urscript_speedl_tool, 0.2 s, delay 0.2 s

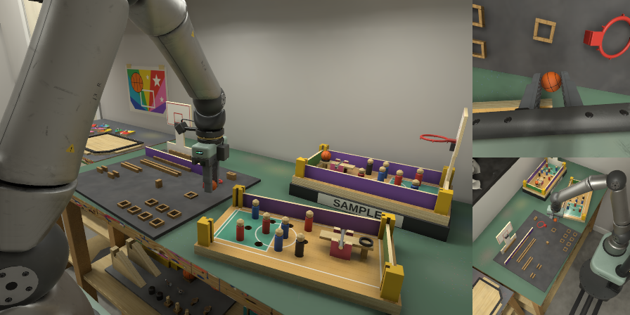R -62 319 690, 0 100 0, 37 0 93, 27. Base. Camera 1221, 0 33 94, 100 -1 0

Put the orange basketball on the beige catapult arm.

speedl(in_tool([-0.244, -0.074, -0.062, 0.00, 0.00, 0.00]), a=5)
rq_move(200)
set_base([0.000, 0.000, 0.00])
